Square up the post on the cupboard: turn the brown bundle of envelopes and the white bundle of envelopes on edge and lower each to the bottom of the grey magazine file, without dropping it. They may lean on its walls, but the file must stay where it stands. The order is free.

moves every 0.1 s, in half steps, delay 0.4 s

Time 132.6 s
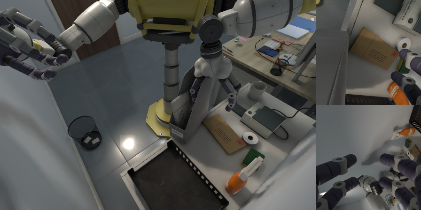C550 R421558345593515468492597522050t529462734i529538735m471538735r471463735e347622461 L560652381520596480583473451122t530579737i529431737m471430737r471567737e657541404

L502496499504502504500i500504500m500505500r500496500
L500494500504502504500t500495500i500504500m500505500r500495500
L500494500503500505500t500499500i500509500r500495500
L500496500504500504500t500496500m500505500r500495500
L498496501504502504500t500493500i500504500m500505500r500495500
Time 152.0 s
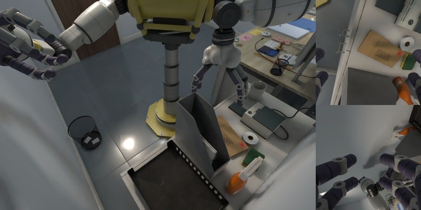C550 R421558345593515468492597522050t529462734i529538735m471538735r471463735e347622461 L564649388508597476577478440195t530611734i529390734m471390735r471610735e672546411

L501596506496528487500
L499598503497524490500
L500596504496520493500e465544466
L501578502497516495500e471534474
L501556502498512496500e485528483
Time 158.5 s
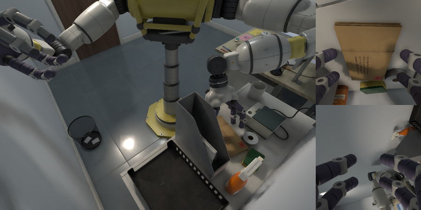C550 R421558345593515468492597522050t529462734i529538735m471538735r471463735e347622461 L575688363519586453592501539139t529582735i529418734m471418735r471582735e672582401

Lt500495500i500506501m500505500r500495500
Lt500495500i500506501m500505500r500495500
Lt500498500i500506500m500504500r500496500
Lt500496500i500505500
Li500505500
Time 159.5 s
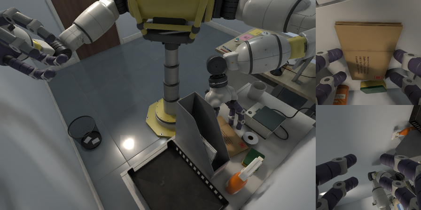C550 R421558345593515468492597522050t529462734i529538735m471538735r471463735e347622461 L575687363519586453592501539112t529568735i529430734m471435735r471565735e672582401

Lt500490500i500514500m500498501r500502501
Lt500492499i500511499m500494501r500506501
Lt500492500i500513500m500495501r500505501
Lt500484499i500524498m500508499r500492499
L501504502t500476497i500536495m500522496r500478496
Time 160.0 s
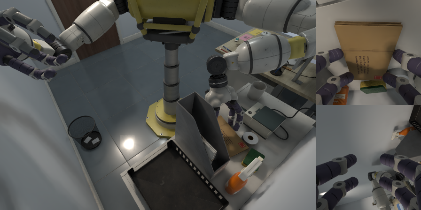C550 R421558345593515468492597522050t529462734i529538735m471538735r471463735e347622461 L575687363519586453592501539108t529566734i529432734m471453733r471547733e672582401

Lt500473496i500540494m500525494r500475494
Lt500470495i500543493m500520495r500480495
Li500543492
Li500542493m500503500r500497500
L499502503t500474496i500538494m500496501r500504501
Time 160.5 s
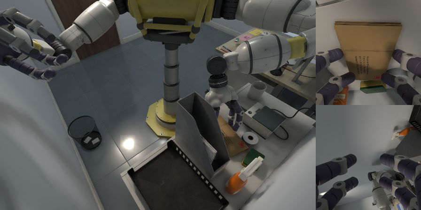C550 R421558345593515468492597522050t529462734i529538735m471538735r471463735e347622461 L575687363519586453592501539107t529565735i529432734m471466730r471533730e672582401

L486500516t500475497i500536495m500493502r500507502
L471500530499498498500t500477497i500534495m500492502r500508502e462492474
L462500537499492498500i500533496
L463500538501488497500i500534496m500498501r500502501
L466500535502484499500t501475497i500537495m500502500r500498500
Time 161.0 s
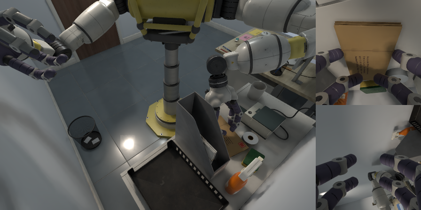C550 R421558345593515468492597522050t529462734i529538735m471538735r471463735e347622461 L574687364519586453592501539107t529565735i529432734m471473729r471527729e671582400

L471500532502482499500t501474496i500538494m500504499r500496499
L474500529502482499500
L478502527502482499500t500475496m500501499r500498499
L481502525502484499500i500537494m500499500r500501500
L485500519500486500500t500476497i500536495m500498501r500502501
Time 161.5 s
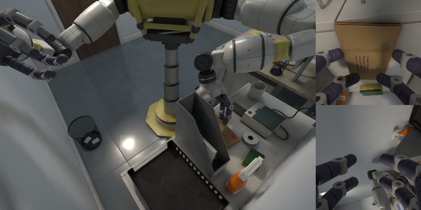C550 R421558345593515468492597522050t529462734i529538735m471538735r471463735e347621461 L566687374526586455586501550107t530564735i529432735m471470730r471530730e656582391

L491500509
L497502504
L501500502502500499500t500477497i501535495m500499500r500501500
Li501535495r500501500
Li501535495m500499500
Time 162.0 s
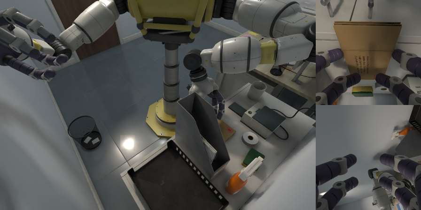C550 R421558345593515468492597522050t529462734i529538735m471538735r471463735e347621461 L561687380532585459579501562107t530564735i529432735m471470730r471530730e645584387

Lt500483498i501526497
Lt500494500i500509500
Lt500501500i500499500r500501500
Lt500503500i500497500m500497500r500503500
Lt500505500i500495500m500495500r500505500
Lt500517500i500483500m500468503r500531503
Lt500517500i500482500m500461504r500539504
Lt500508499i500487499m500465503r500535503
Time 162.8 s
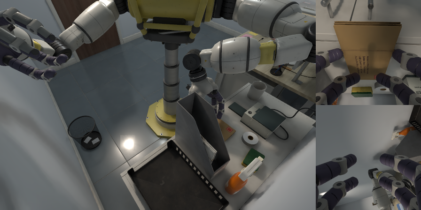C550 R421558345593515468492597522050t529462734i529538735m471538735r471463735e347622462 L561687380532586459579500562110t530566735i529430735m471469730r471532730e645584387

Lt500496499i500497499m500481501r500519501
Lt500493500i500505500r500508500
Li500509500
Li500510500
Li500507500m500499500
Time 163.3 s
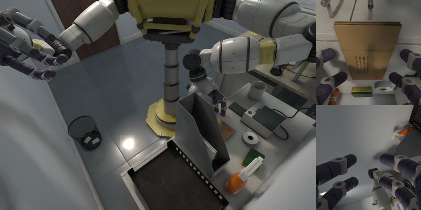C550 R421558345593515468492597522050t529462734i529538735m471538735r471463735e347622462 L561687380532586459579500562144t530582734i529413734m471429734r471570734e645584387

hold
hold
L500480500e501480502
L496460502500502500500t500496500i500505500m500503500r500497500
L479462517504510498500
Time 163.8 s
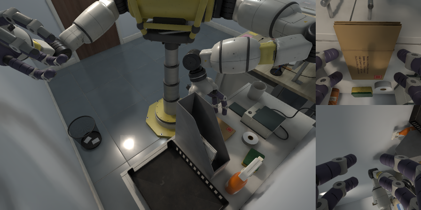C550 R421558345593515468492597522050t529462734i529538735m471538735r471463735e347622462 L561687380532586459579500562127t530576735i529423734m471425734r471575734e645584387

L463478534506518495500i500505500m500505500r500494500e452466488
L444488548506526490500t500496500i500505500m500505500r500494500e419464478
L428490554506532490500t500496500i500505500m500505500r500494500e402462478
L420494556506534490500t500496500i500505500m500505500r500495500e391466479
L418500550505534488500t500491500i500510500m500511500r500489500e387480480
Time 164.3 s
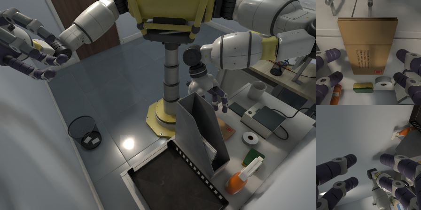C550 R421558345593515468492597522050t529462734i529538735m471538735r471463735e347622461 L559681383530586459582499557120t530573735i529427734m471427734r471573734e641577386

L413502546505536488500t500488500i500511500m500511500r500495500e386482486
L415500540504534489500t500488500i500512500m500510500r500490500e383450498
L416500538500534491500t500489500i500511500m500510500r500490500e380450506
L421500530499534489500t500496499i500507499e394474508
L433502522498532487500t500496500i500504500m500504500r500497500e408492508
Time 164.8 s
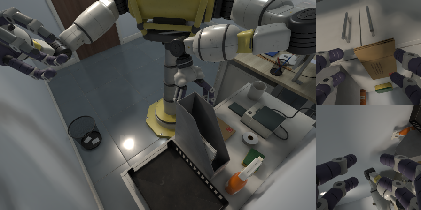C550 R421558345594515468492597522050t529462734i529538735m471538735r471463735e347621461 L539679396526585454595487530103t530565735i529436734m471437734r471562734e611570381

L446502513496530484500t500490500i500510500m500512500r500488500e420490511
L460504509496530482500t500489500i500511500m500512500
L472506503495528480500t500488500i500511500m500512500r500488500
L486506494494526479500t500498500i500503500m500503500r500497500e436464523
L497508490495524476500t500493498i500510498m500510498r500490498e431448532
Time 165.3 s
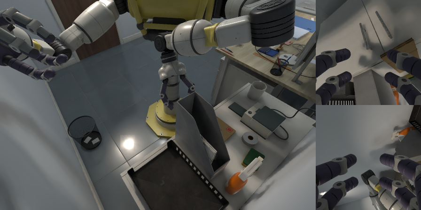C550 R421558345593515468492597522050t529462734i529538735m471538735r471463735e347622461 L518679404522580444597474500078t530552734i529449734m471448734r471552734e581562384

L507510487494522474500t500496500i500503500m500504500r500496500e442462527
L517514485495522471500i500503501e455488518
L523518479496520470500t500501501i500500501m500501501r500499501e466500513
L529520477496518470500t500493498i500513497m500513497r500487497
L532520475496516469500t499500500i500501500m500500501r500500501
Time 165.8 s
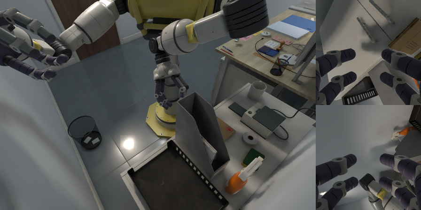C550 R421558345594515468492597522050t529462734i529538735m471538735r471463735e347621461 L513681403524571434586453479051t530539733i529462733m471463734r471538733e562554391

L534522474497516468500t500495499i500506499m500506499r500495499
L538526472497514468500t500503502i500494502m500493502r500506502
L542526472497514468500t500502501
L542526472497514468500r500504501
L540526473498512470500
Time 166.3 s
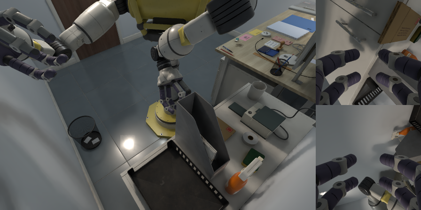C550 R421558345593515468492597522050t529462734i529538735m471538735r471463735e347622461 L521686396530560426563429468040t529534733i529469733m471470734r471531733e553555394

L533524477499508476500
L525518483500506482500
L514510493
hold
hold
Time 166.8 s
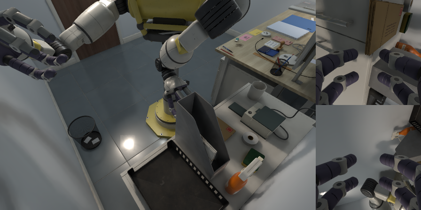C550 R421558345593515468492597522050t529462734i529538735m471538735r471463735e347622461 L532692388536548420535413464046t529536735i529464734m471465735r471535735e545561396

hold
Lt500495500i500505500m500505500r500495500
hold
Lt500495500m500505500r500495500
Lt500495500i500505500m500505500r500495500
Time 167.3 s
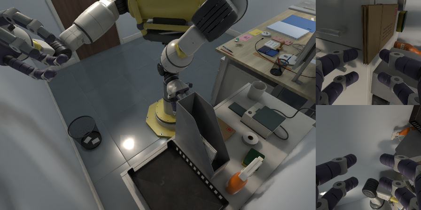C550 R421558345593515468492597522050t529462734i529538735m471538735r471463735e347622461 L535694386537546419529412463046t529536735i529464734m471465735r471535735e545562396

Lt500495500i500505500m500505500r500495500
Lt500495500m500505500r500495500
Lt500495500i500505500m500505500r500495500
Lt500495500i500505500m500505500r500495500
Lt500495500i500505500m500505500r500495500
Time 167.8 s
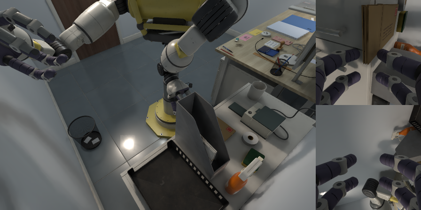C550 R421558345593515468492597522050t529462734i529538735m471538735r471463735e347622461 L534694386537546419529412463033t529529735i529470734m471471735r471529735e545562396

Lt500499500i500505500m500505500r500495500
Lt500501500i500505500m500505500r500495500
Li500505500m500505500r500495500
Li500505500m500506500r500495500
Li500499500m500506500r500495500
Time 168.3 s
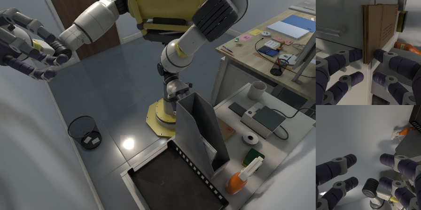C550 R421558345593515468492597522050t529462734i529538735m471538735r471463735e347622461 L535694386537546419529412463019t529522735i529478734m471478735r471522735e545562396

Li500499500m500506500r500495500
Lm500506500r500495500
Lt500498499i500502499m500501499r500499499
Lt500490497i500514495m500512495r500488495
Lt500482493i500526489m500523488r500477488
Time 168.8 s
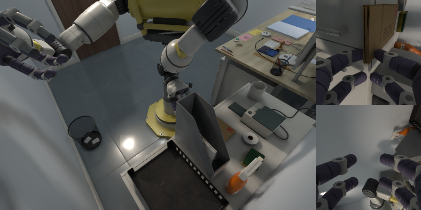C550 R421558345593515468492597522050t529462734i529538735m471538735r471463735e347622461 L534694386537546419529412463018t529524735i529481735m471486735r471514735e545562396

Lt500477490i500533484m500531483r500469484
Lm500530484
hold
Lt500479491i500531485
hold
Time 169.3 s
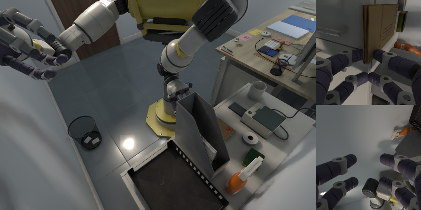C550 R421558345593515468492597522050t529462734i529538735m471538735r471463735e347622461 L535694386537546419529412463012t529521734i529483734m471491733r471510733e545562396

hold
L501474497
L504444494e523442506
L508418489
L513406485
L517400480i500528487
L521398479501496502500t500478490i500526488
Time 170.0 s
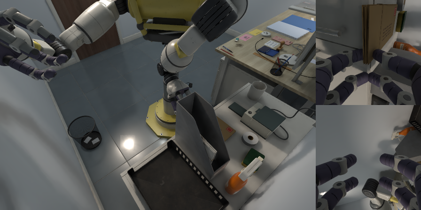C550 R421558345593515468492597522050t529462734i529538735m471538735r471463735e347622461 L535690386537545419529411464011t529520734i529484733m471491733r471510733e546556397

L530400485502490504500
L535402489504486507500i500523490
L538402490504482509500e602422525
L538402487503480510500e602428529
L537402484502478513500e604438533
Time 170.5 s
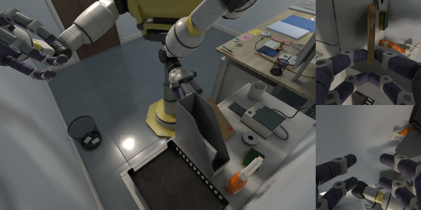C550 R421558345593515468492597522050t529462734i529538735m471538735r471463735e347622462 L539664382537548421531413462008t530521734i529488731m471491733r471510733e567531399

L537402479502476513500e603448536
L535404476502474513500e598458536
L534404470500472513500e591466535
L531406464499472516500e582472535
L529408456497470517500e572478531
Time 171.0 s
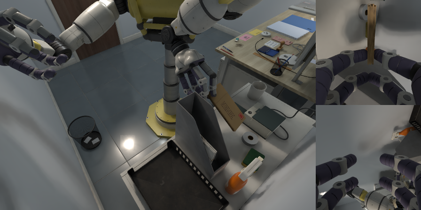C550 R421558345593515467492597522050t529462734i529538735m471538735r471463735e347622462 L549638379543557430547420464008t530521734i529488731m471491733r471510733e600512407

L524414450497470517500e557486525
L521418445496470518500t500476489i500522491e547492521
L517424440494470519500e535494516
L513428437491472518500e524496513
L510430430491472518500e518498509
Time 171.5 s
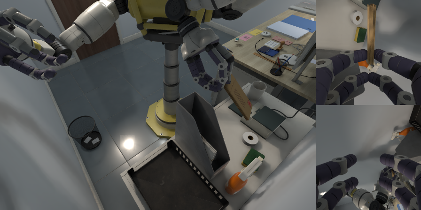C550 R421558345593515468492597522050t529462734i529538735m471538735r471463735e347622462 L558613370549567444568431477008t530521734i529488731m471491733r471510733e625505416

L508438431492474520500e513502504
L505440426490474521500e510502502
L503442425490476521500e504502498
L501444421488476521500e500504496
L501448421488476521500e497506495
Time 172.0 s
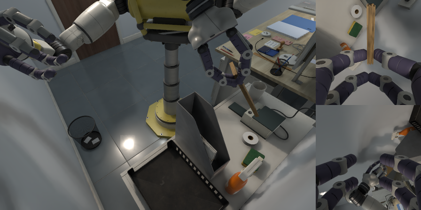C550 R421558345593515468492597522050t529462734i529538735m471538735r471463735e347622461 L561593354549576456584446500008t530521734i529487732m471491733r471510733e633506418

L502450419489476523500e496508491
L500452420490478525500e495508489
L498460420490480525500e494510487
L498466425492482524500e491512487
L497480441494486519500
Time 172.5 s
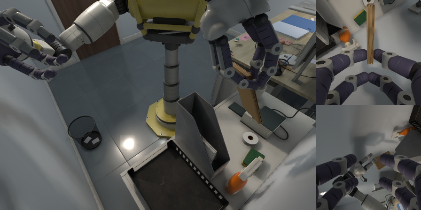C550 R421558345593515468492597522050t529462734i529538735m471538735r471463735e347622461 L562578333541584464591466525008t530520734i529487732m471491733r471510733e632508416

L497488459493490513500
L498496479495496507500
L499498494495500503500
hold
hold
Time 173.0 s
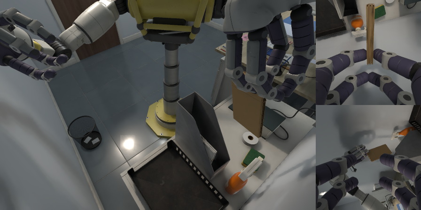C550 R421558345593515468492597522050t529462734i529538735m471538735r471463735e347622461 L560569315529590468589487543008t530520734i529487732m471491733r471510733e629511412

L496506496496498506500
L490514489496494513500i501522491
L487526488496490522500
L486540489497490526500
L491562496503494523500e541532488
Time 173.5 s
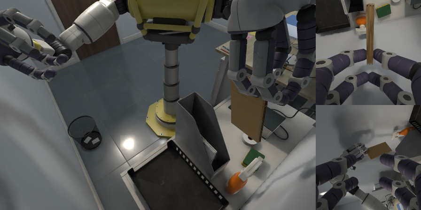C550 R421558345593515468492597522050t529462734i529538735m471538735r471463735e347622461 L560568313527590466589490544008t530520734i529487732m471491733r471510733e631512412

L494584501510498520500i501523490e539538485
L496594506513500516500e536544482
L497592508513500513500i501523490e533546481
L498584510512500510500i501523490e528542484
L500574509509502509500i501523490e525536487
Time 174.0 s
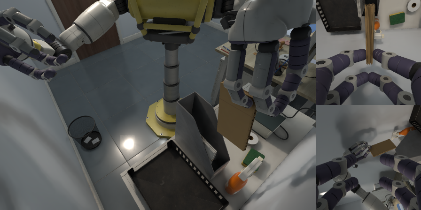C550 R421558345593515468492597522050t529462734i529538735m471538735r471463735e347622461 L556580311512594467586507551008t530520734i529486733m471491733r471510733e640519409

L501562506506502508500i501523490e520530490
L502544504505500506500t499477488i501523490
L499522503i501523490
L498506501i501523491
Lt500477489i501524490
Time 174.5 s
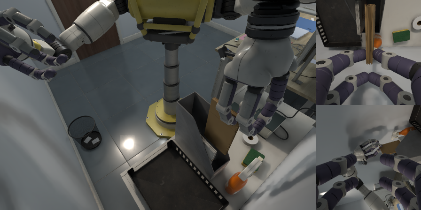C550 R421558345593515468492597522050t529462734i529538735m471538735r471463735e347622461 L555603313503597476585510552008t530520734i529486733m471491733r471510733e646529405

Li501524490
L502504499i501525489
L504528500501500502500i501525489
L509554500499500507500i501525489
L514572497498500510500i501525489e540532500
